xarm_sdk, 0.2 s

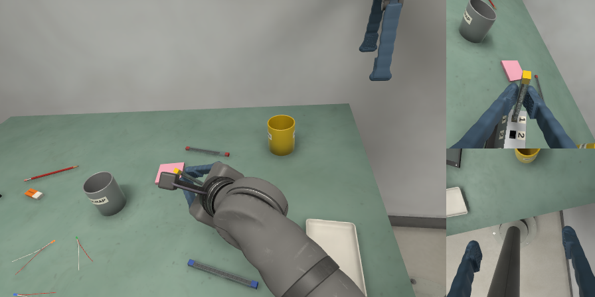R 399 -115 288, 0 0 -100, 8 -100 0, 124. L 740 131 136, 71 -55 -43, -32 -80 50, 8. Camera 491 464 533, 33 -70 -63, -94 -31 -15
right.set_servo_cartesian([399.5, -115.1, 288.0, -179.9, 0.0, 4.4])
right.set_gripper_position(850)
left.set_servo_cartesian([740.2, 131.0, 136.1, 130.8, -48.6, 19.2])
left.set_gripper_position(57)

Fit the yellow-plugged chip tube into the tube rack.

left.set_servo_cartesian([737.6, 122.9, 121.1, 130.8, -48.6, 19.1])
left.set_gripper_position(0)
